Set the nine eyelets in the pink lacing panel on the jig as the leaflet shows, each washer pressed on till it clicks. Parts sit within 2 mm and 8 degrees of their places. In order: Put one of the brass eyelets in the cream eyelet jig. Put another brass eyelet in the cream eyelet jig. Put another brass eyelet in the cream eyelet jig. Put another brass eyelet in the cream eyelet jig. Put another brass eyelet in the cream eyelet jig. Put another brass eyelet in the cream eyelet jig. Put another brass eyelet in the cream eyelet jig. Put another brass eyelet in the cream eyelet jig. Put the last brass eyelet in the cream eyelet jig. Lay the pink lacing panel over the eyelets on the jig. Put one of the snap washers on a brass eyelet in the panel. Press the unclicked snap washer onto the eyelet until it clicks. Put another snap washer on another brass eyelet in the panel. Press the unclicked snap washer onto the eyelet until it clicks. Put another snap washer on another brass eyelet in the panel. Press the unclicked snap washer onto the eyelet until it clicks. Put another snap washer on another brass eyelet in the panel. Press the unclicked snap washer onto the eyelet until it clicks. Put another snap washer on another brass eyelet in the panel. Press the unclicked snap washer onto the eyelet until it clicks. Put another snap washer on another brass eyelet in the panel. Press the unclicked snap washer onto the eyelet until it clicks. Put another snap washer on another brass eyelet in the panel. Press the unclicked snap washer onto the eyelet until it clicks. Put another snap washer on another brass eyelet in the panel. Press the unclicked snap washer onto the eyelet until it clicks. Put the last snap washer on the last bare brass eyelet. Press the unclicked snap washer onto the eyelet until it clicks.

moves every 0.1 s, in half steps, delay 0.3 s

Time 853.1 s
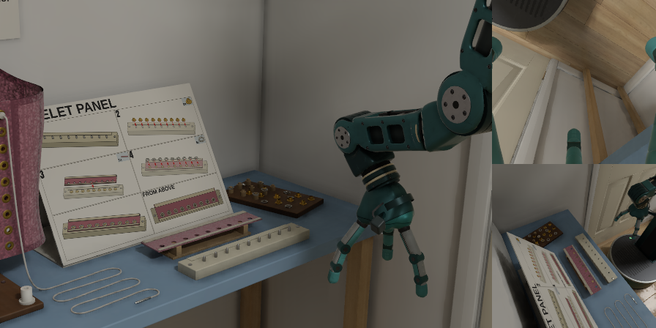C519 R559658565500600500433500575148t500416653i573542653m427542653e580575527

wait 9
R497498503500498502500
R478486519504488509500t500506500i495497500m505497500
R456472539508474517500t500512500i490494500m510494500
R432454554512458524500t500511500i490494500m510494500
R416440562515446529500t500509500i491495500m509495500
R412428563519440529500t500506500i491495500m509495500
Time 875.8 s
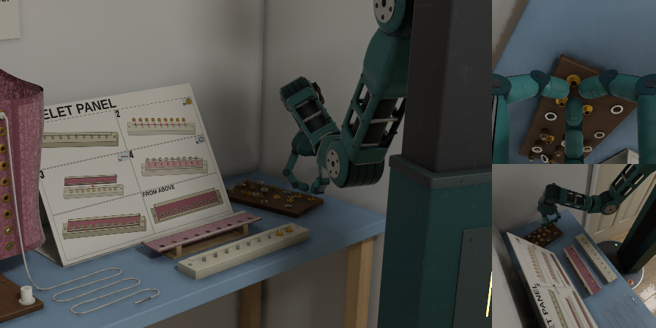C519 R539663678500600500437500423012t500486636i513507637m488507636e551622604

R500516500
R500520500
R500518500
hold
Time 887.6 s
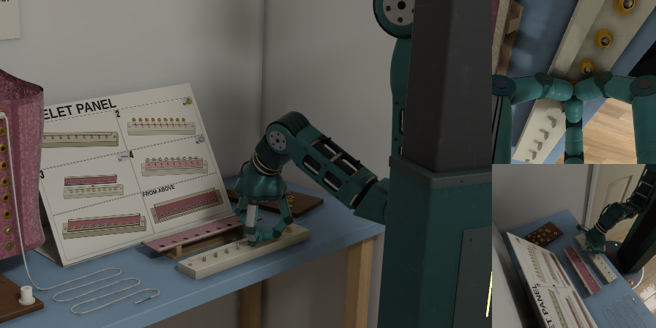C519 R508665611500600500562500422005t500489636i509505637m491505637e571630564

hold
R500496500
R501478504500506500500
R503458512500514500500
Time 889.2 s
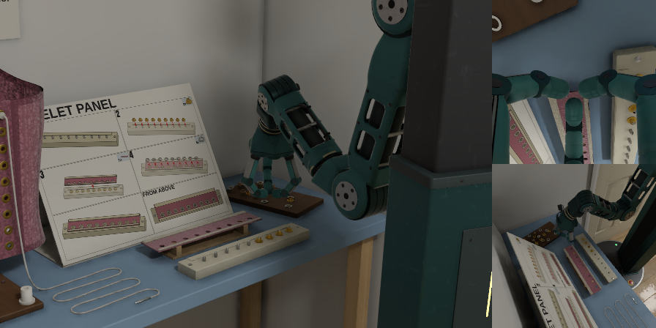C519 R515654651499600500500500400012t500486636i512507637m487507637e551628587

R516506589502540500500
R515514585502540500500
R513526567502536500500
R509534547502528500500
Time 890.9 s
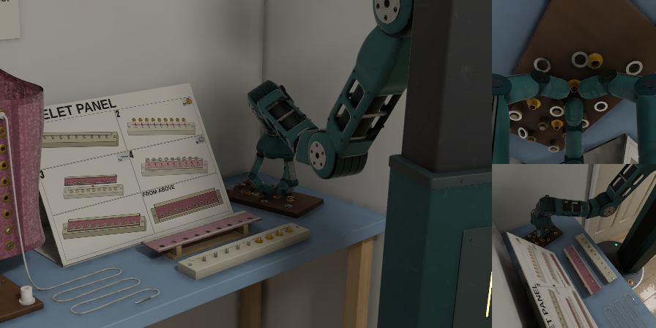C519 R520666680500600500451500413012t500486636i512507637m487507637e543619607

Rt500503500i497498500m503498500
Rt500505500i495497500m505497500
Rt500505500
Rt500505500i495497499m505497499
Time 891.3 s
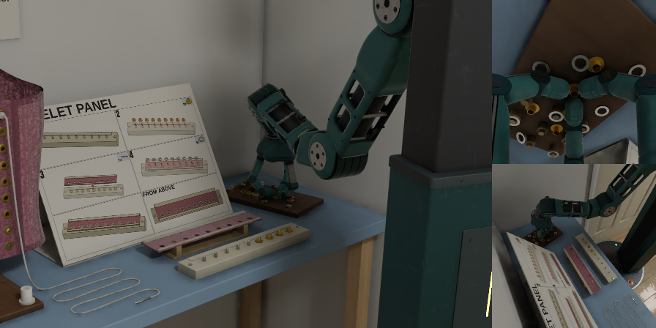C519 R520667680500600500451500413011t500486636i512507637m487507637e543619607

Rt500499500i499499499m501499499
Rt500502498i496498497m504498497
R500500500t500503497i494497495m506496495
R500484500t500505496
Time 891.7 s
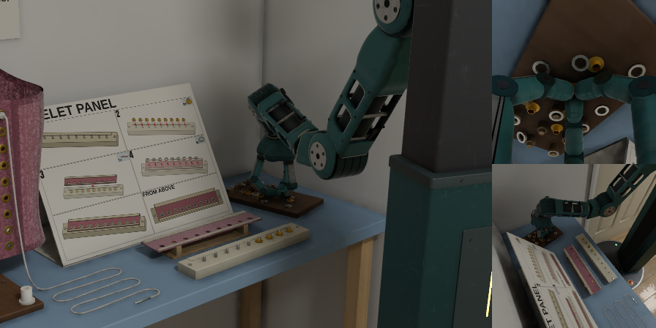C519 R520667680500600500451500413003t500490637i508505637m491505637e543619607

R499466496500498500500t500504497
R496448481500486500500
R491444459500472500500
R483456436500464500500
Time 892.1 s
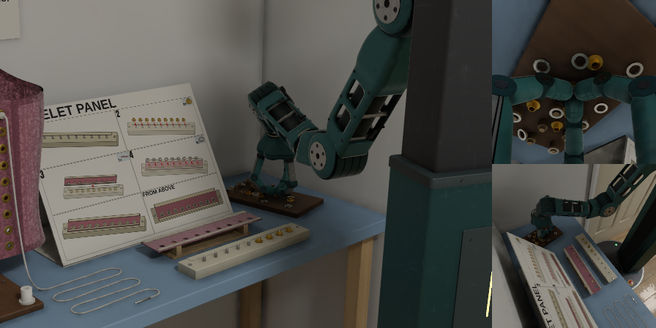C519 R520663680500600500452500412003t500490636i508505637m491505637e543619608

R480474421500462500500t500505496i493496495m507496495
R478490413498462500500t500506496i493496494m507496494
R480496412498462500500i492495494m508495494
R480500412498462500500
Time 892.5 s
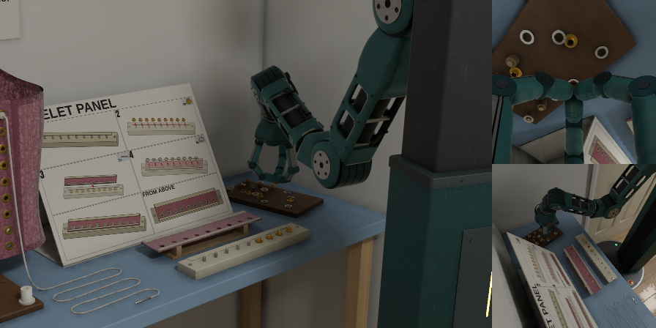C519 R518654668500600501473501404003t500490636i508505637m491505637e545623599

R478500413498462500500
R478502413498462500500
R478500413500462500500
R478500413500462500500
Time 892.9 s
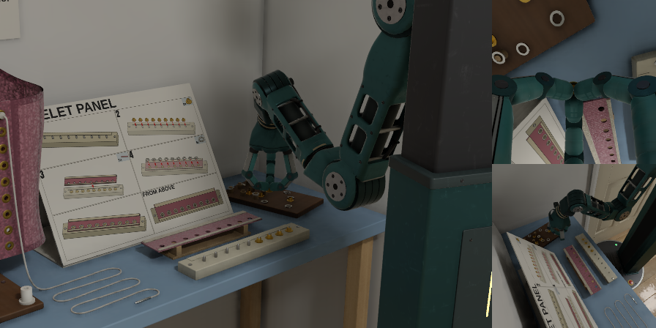C519 R513654650500600500500500400003t500490637i508505637m491505637e550628587

R480500412498462500500
R480502412498462500500
R478502413498462500500
R478504413498462500500
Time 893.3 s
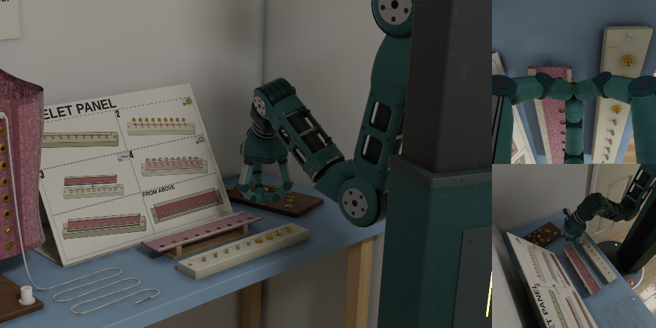C519 R509654632500600501527501404003t500490637i508505637m491505637e556630576

R479508417498464500500
R484518430498468500500
R488526447498474500500
R493526471498484500500
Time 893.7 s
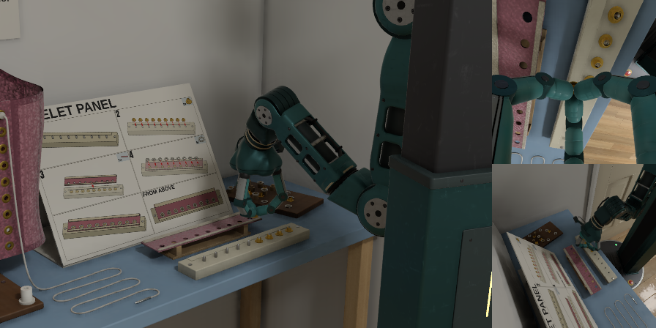C519 R505655614500600501552501414003t500490637i508505637m491505637e563631570

R498520490498492500500t500504496i495496496m505496496
R498512500m505496496
Ri495496496m505496496
Ri495496496m505496496
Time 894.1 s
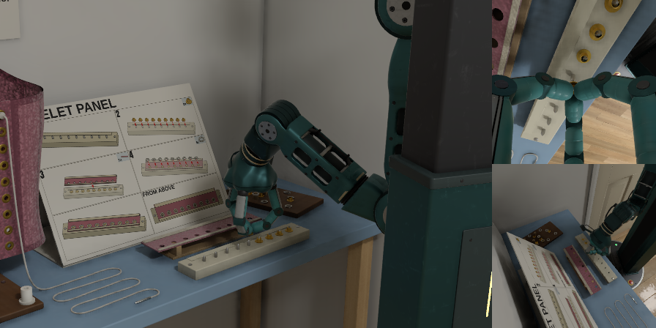C519 R503659606500600500563500422003t500490637i508505637m491505637e568631567

hold
R500500500
R502508500
R502518500
R502524500
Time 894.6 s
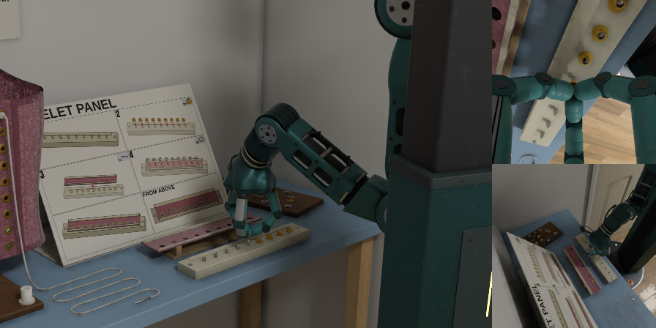C519 R503660607500600500563500422003t500490636i508505637m491505637e568631567

R500522500t500503498i496497497m504497497
R500512500t500501499i499499499m501499499
Rt500499500i501500500m499500500
Rt500498500i501501500m499501500
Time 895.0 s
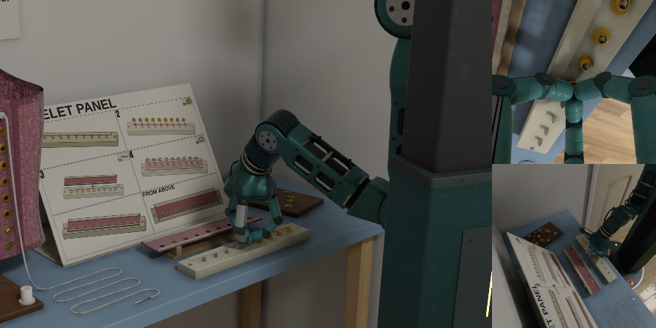C519 R503664606500600500563500422003t500490636i508505637m491505637e570631566

Rt500497500i502501500m498501500
Rt500497500i504502500m497502500
hold
hold
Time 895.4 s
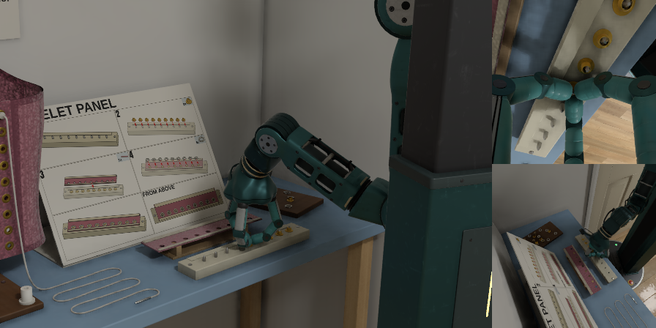C519 R503665606500600500563500422006t500488636i509505637m490506637e570631566

R500498500t500498500i503501500m498501500
R500482502500506500500t500497500i503502500m497502500
R501464506500514500500
R507456521500526500500
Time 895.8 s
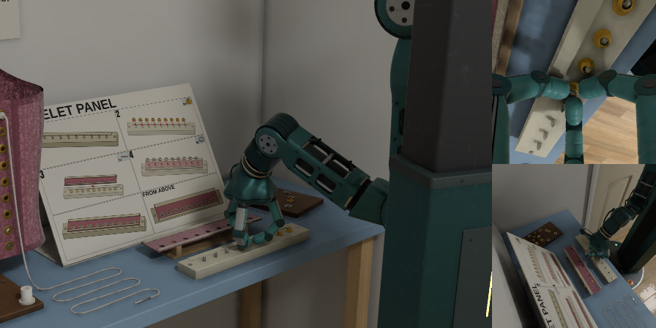C519 R503665606500600500563500422012t500486636i512507637m488507637e570631566

R512460536500534500500
R517472549500538500500
R521482555500538498500
R521490557500540498500
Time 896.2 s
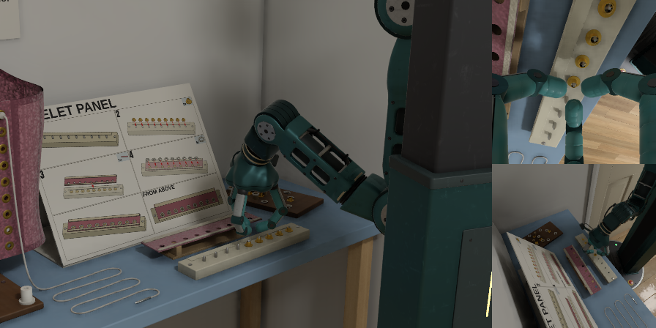C519 R504657610499600500549500413018t500483636i515509637m485509637e565631569

R522494559502540500500
R522498559502538500500
R522500559502538498500
R522500559500538498500
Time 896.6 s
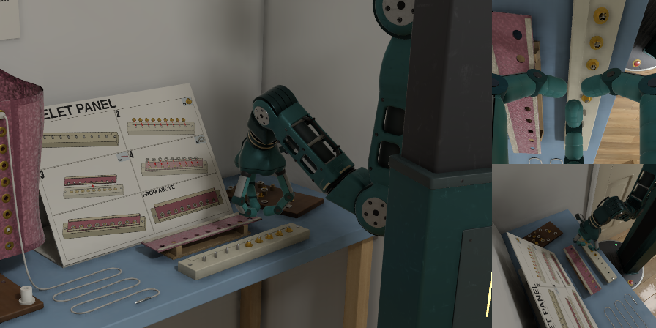C519 R509654622499600499523500403018t500483636i515509637m485509637e559631572

R521500557500538500500
R521500557502538500500
R521500557502538500500
R522500559502538500500
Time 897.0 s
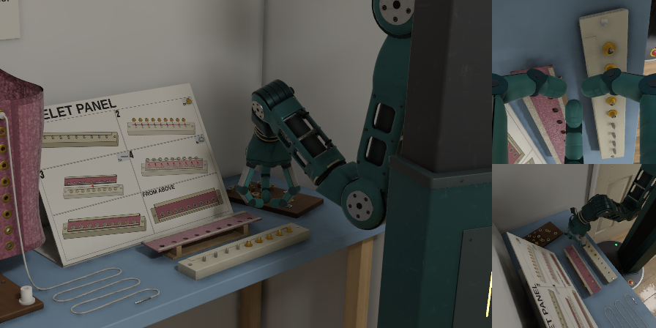C519 R513654634500600499496499400018t500483636i515509637m485509637e554630578

R522500559500538500500
R522500559500538498500
R522500559502538498500
R521500557502538500500
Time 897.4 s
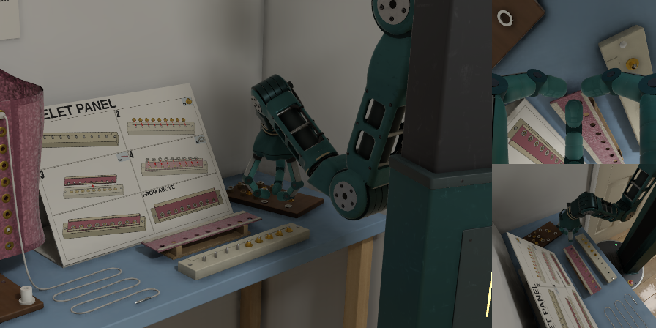C519 R518654646499600500469499405018t500483636i515509637m485509637e550628585

R521500557500540500500
R522500559500540500500
R522504559502538500500
R521510557502538500500
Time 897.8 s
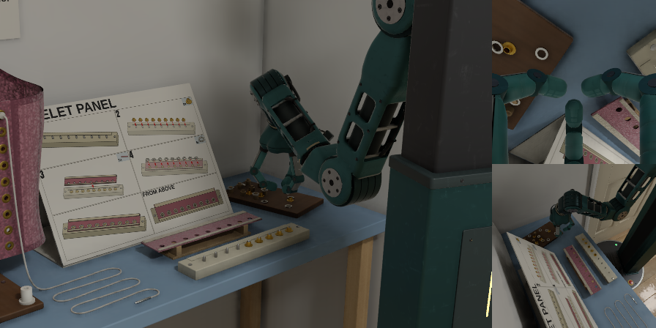C519 R522654658500600499443499418018t500483636i515509637m485509637e546625595

R520516553500538500500
R516526544500536500500
R511532530502530498500
R506530517502520498500
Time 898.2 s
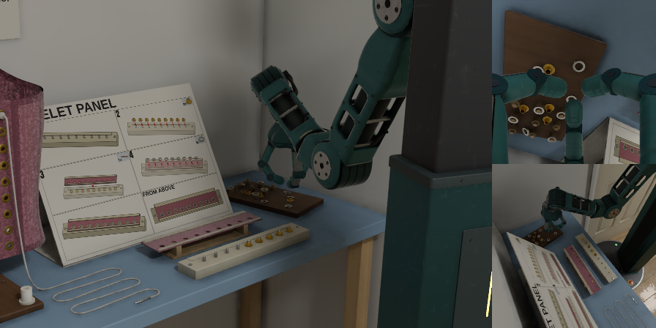C519 R526656670499600500423499436018t500483636i515509637m485509637e544620605

R501520506
R500510500500502502500
hold
hold
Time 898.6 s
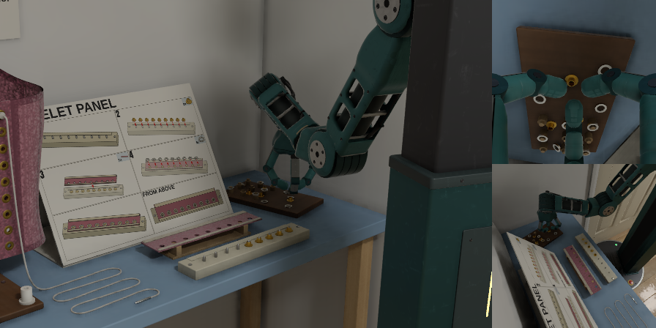C519 R528662674500600500414500449018t500483636i515509637m485509637e543618608

R500510500
R500520498
R500522498
R500516500
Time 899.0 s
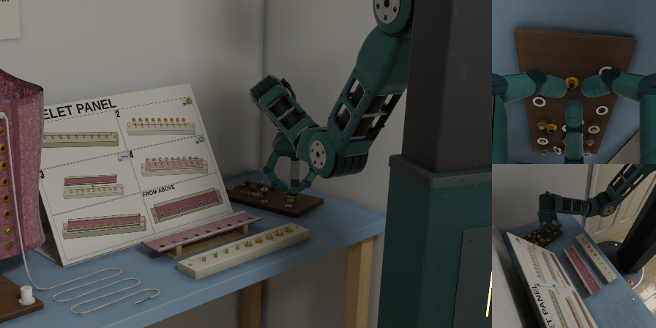C519 R528663674499600500414500449018t500483636i515509637m485509637e543618608

R500510500
hold
hold
Rt500503500i497498500m503498500
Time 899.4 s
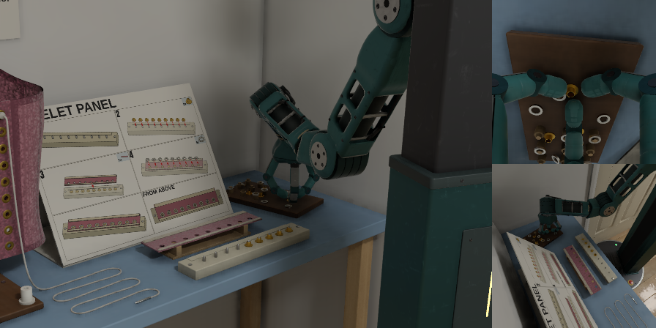C519 R528667674500600500414500449018t500483636i515509637m485509637e544619608

Rt500505500i495497500m505497500
Rt500505500
Rt500504500i495497499m505497499
Rt500504500i495497499m505497499
Rt500499500i495497500m501500500
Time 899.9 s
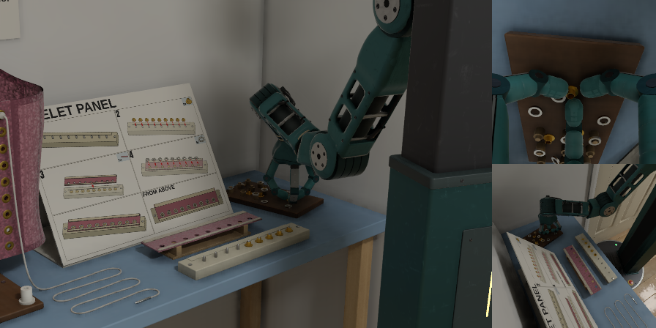C519 R528667674500600500414500449011t500486636i512507637m488507637e544619607

Ri496498500
Rt500502499i499500499m503499498
Rt500504498i497499497m505497496
Ri498499497
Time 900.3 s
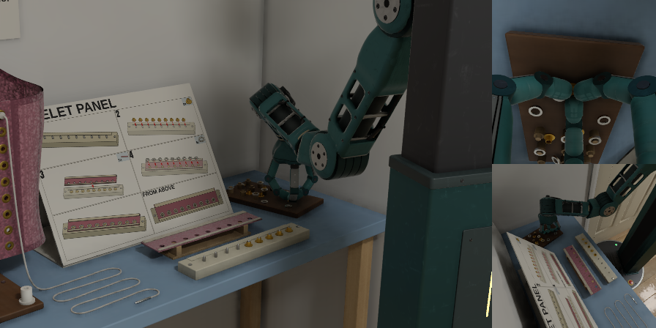C519 R528667674500600500414500449004t500488637i507504637m490506637e544619607

R500498500
R500482500t500504498i497498497m506496496
R500464498500496500500t500505497i496498497m507496495
R495452489500484500500
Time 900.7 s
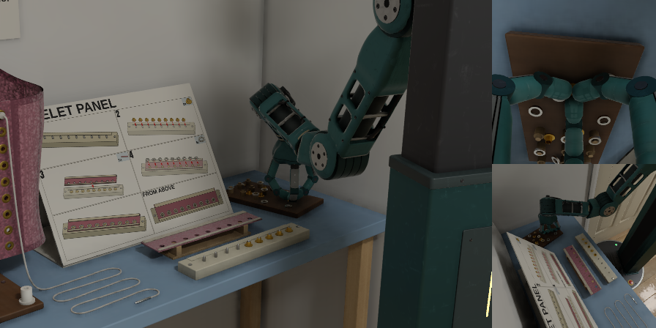C519 R528667674500600500414500449004t500488637i507504636m490506637e544619607

R490450474500470500500
R482460457500462500500
R477474446500460498500t500506496i495497496m508496494
R474486440500460498500m509495494
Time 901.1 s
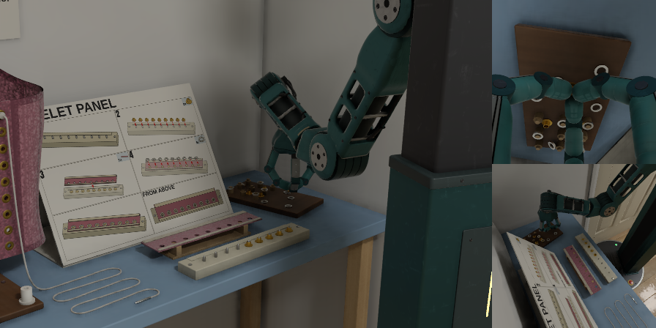C519 R527658672499600500420500440004t500488637i507504636m490506637e544620606

R474492438500460500500t500507495i494497495m509495493
R474498438498460500500
R474500438498460500500i495497496m509496494
R474500438500462500500t500505496i496498497m507497495
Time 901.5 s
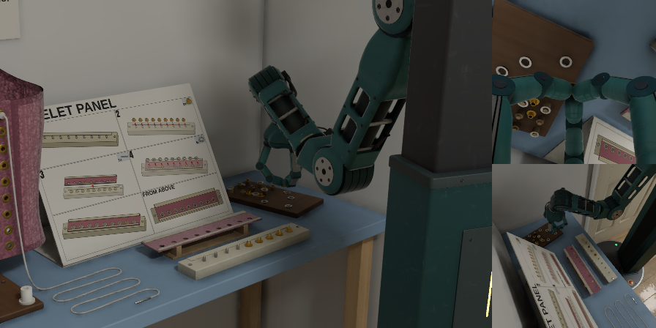C519 R522654660500600501441501420004t500488637i507504636m490506637e545624596

R474500438500462500500m507497495
R476500438498460500500m507497495
R476502438498460500500i496498498m507497495
R474502438498460502500
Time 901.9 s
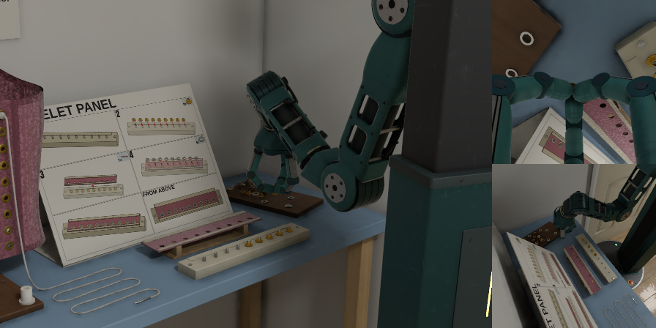C519 R516654647501600501465501406004t500488637i507504636m490506637e549628586

R473500436498462502500
R474500438500462500500
R474500438500460500500
R474500438498460500500
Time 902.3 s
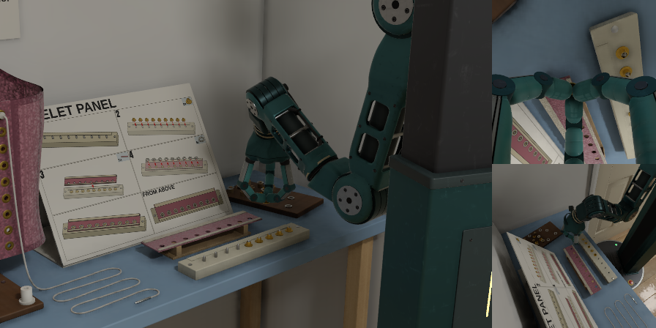C519 R511654634500600500493500400004t500489637i507504636m490506637e553630579

R474500438498460500500t500506496i496498497m508497494
R474500438498460500500t500505496i496498497m508497495
R476502438498462500500i496498497m508497495
R474504438498462502500i496498497m508497495
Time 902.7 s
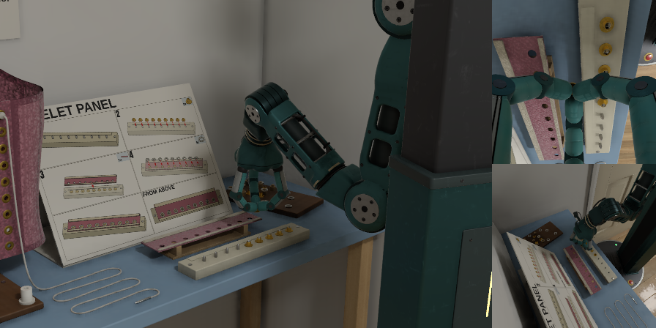C519 R506654621500600500522500402004t500489637i507504636m490506637e557630573

R474510438500462500500t500506496i495498497m509497494
R477516444500462500500i496498497m508497494
R482524455498466500500t500505496i496499497m508497494
R487526472498476502500t500506496i495498497m509497494
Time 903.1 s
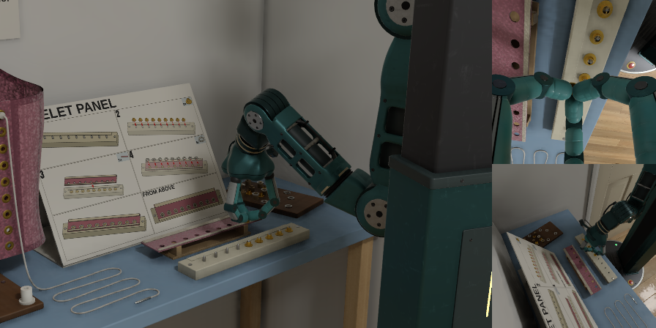C519 R500655608500600501548500412003t500489636i507504636m490506637e561631570

R495522489t500505496i496499497m508497494
R500512498i496499497m508497494
R500504502498500500500i496499497m508498494
Ri496499497m508498494
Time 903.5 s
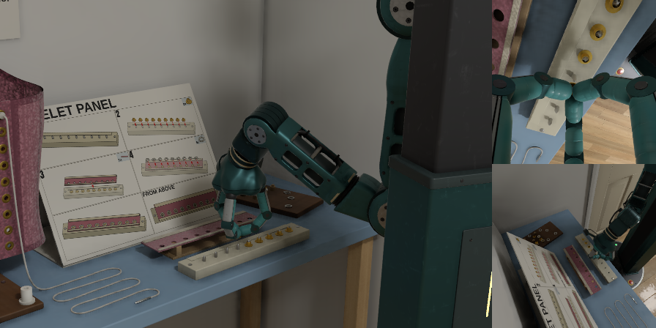C519 R498660602500600500562500422003t500489636i507504636m490506637e565631569

Rm508498495
Rm508498495
R500508500m508498495
R502518500m508498495
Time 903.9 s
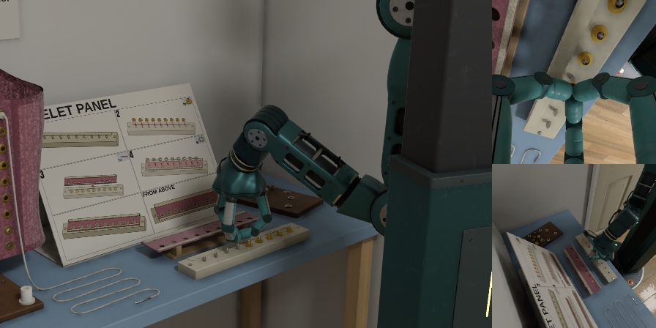C519 R498660602500600500562500422004t500489636i507504636m490506637e565631569

R502524500m508498495
R502522500t500504497i497499498m506498496
R500512500t500501499i499500500m502499499
Rt500499500i500500501m499500500
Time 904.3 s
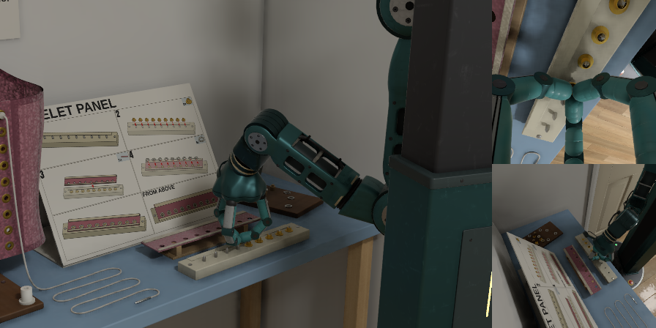C519 R498663602500600500562500422004t500489636i507504636m490506637e567631568

Rt500498500i501500500m498501500
Rt500497500i502501499m497502500
R500500500t500497500m497502500
Rt500499500i504502500
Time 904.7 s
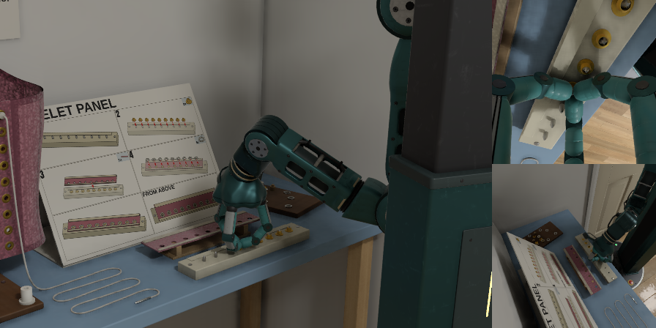C519 R498665602500600500562500422005t500488636i508504637m490506637e567631568

hold
R500496500t500498501i505503501m498501500
R500482502502502500500t500492501i508505501m494504500
R501462506504506501500t500487500i512507500m489506500
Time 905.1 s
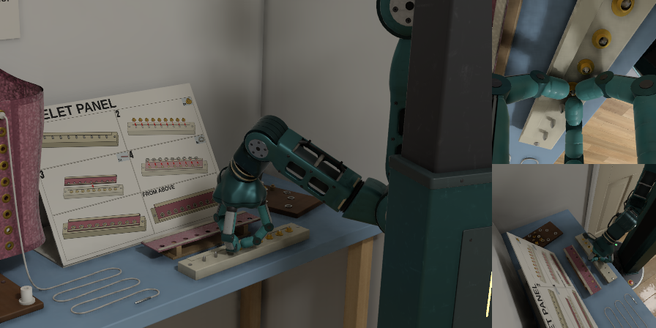C519 R498665602500600500562500422011t500486636i511506636m487507637e567631568

R506444525507512503500t500484501i515508501m486508501
R513440548509520502500t500485506i516509508m484509508
R521454575511524502500t500484514i514508514m485508514
R527474590511526504500t500487513i510506512m489506512
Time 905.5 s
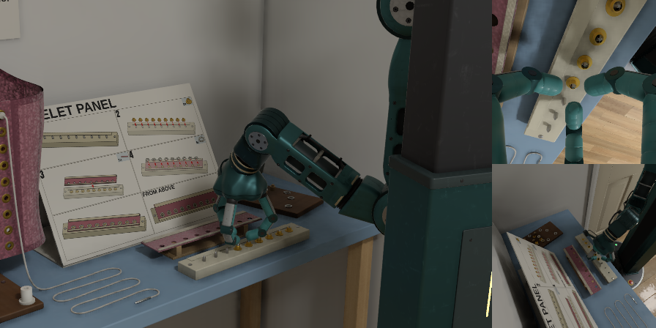C519 R499658604499600502559502419035t500473637i522513637m478513637e565631569

R529488600513526503500i508505508m492505508
R529496600513526501500
R529500600514526499500
R528502602514526499500t500499500
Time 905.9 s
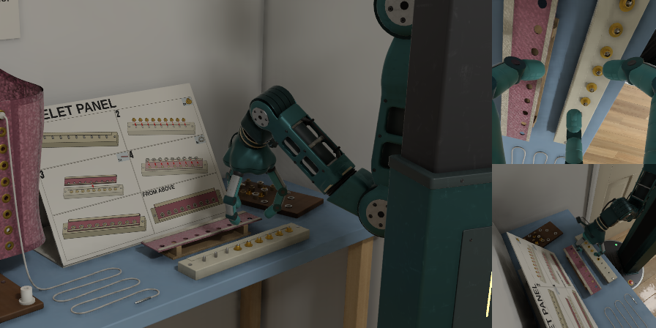C519 R503651621498599510543510410070t500456651i537522651m462522651e560631571

R528502602514526499500t500498500
R528502602515524501500t500498501
R529500600514524499500
R527500600514526499500
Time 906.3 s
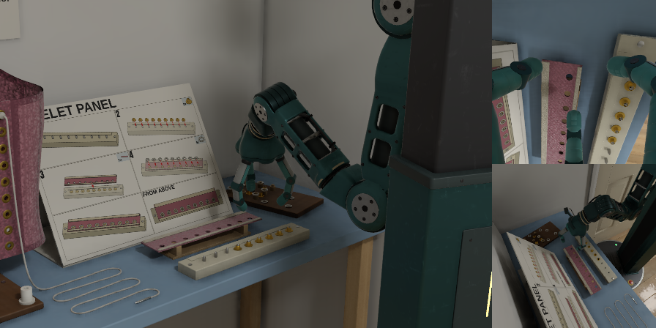C519 R509651643500598518526518405075t500455652i540523652m460523652e556630576

R528500602516526496500
R527502600514526497500
R526504597514524497500
R522506589512522497500
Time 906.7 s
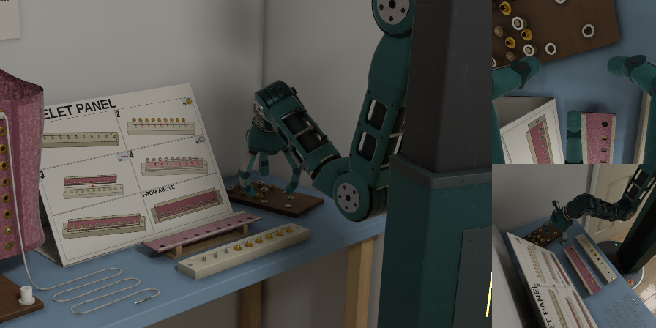C519 R515651664505596527509526404076t500453653i540523652m460523652e551628585

R518512570510518498500
R512514551508514498500
R506516527506508499500
R500514510
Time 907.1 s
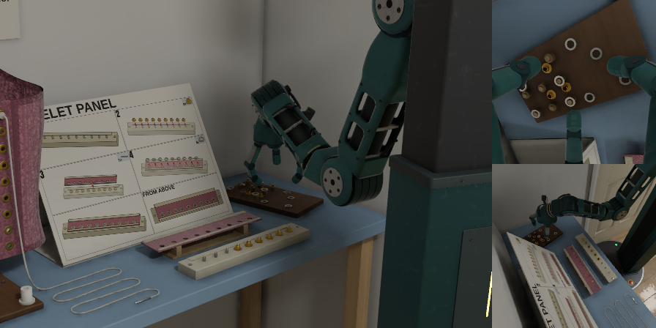C519 R520652682512594532494533406076t500453653i540523652m460523652e547625595

hold
R500504498
hold
hold
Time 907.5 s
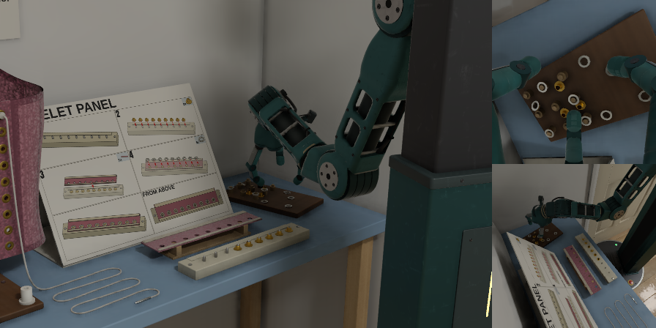C519 R521655686514593534491535407076t500453653i540523652m460523652e547625596

R498508498
R498516498
R498518498
R500512500
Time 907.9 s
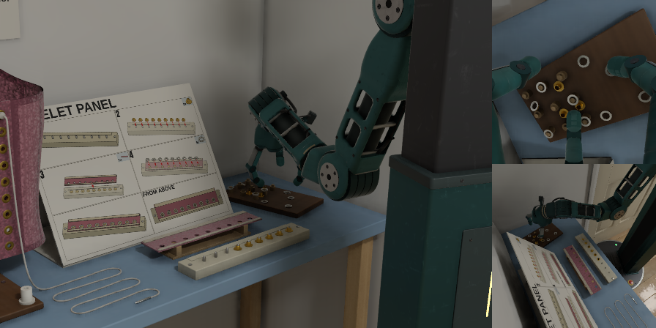C519 R521655685513593534491536407076t500453653i540523652m460523652e547625596

R500508500
R502506500
R505504497
R511502493
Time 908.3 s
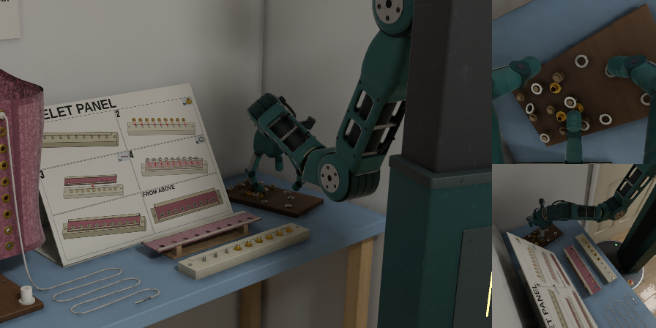C519 R521658685514593534491536407076t500453653i540523652m460523652e547625595

R518500488
R525500484
R527500484
R526500486
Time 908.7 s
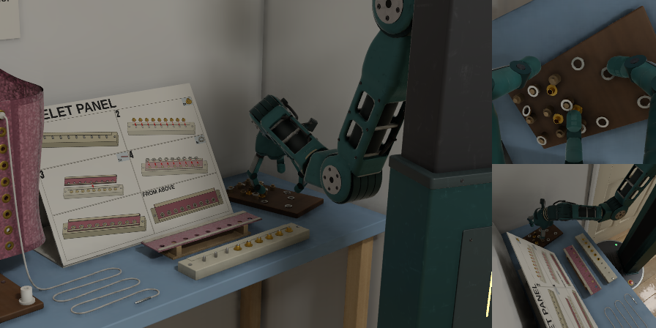C519 R523659684514593534491536407076t500453653i540523652m460523652e548626593

R521500491
R515500494
hold
R502496500
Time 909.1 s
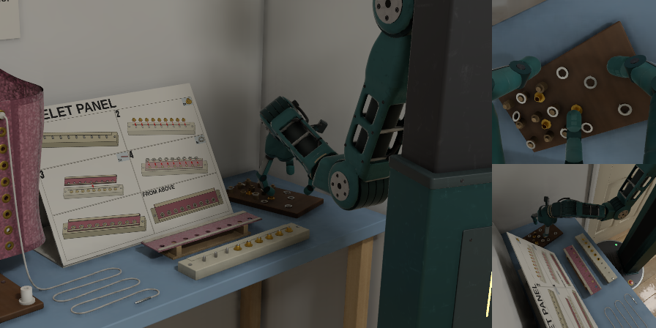C519 R528659681513593534491536407076t500453653i540523652m460523652e552627590

R500490500
R500484500
R500482500
R500484502
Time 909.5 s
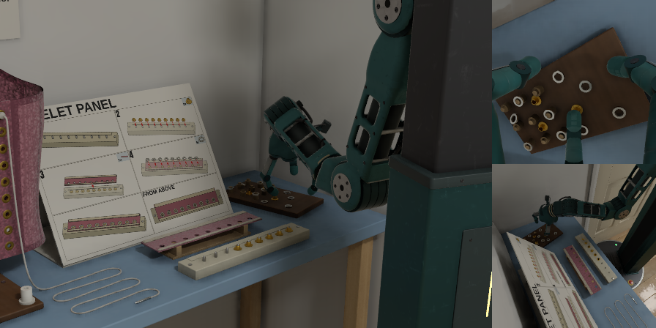C519 R529658681514593534491536407076t500453653i540523652m460523652e552627589

R500492500
R500498500
hold
hold
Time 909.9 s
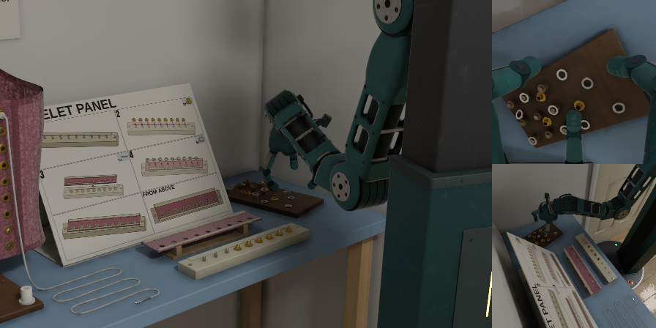C519 R529655681513593534491536407076t500453653i540523652m460523652e552627590

R493496516500494500500
R488492536500484500500
R480492556500476500500
R476496567500470500500
R478498565502472500500
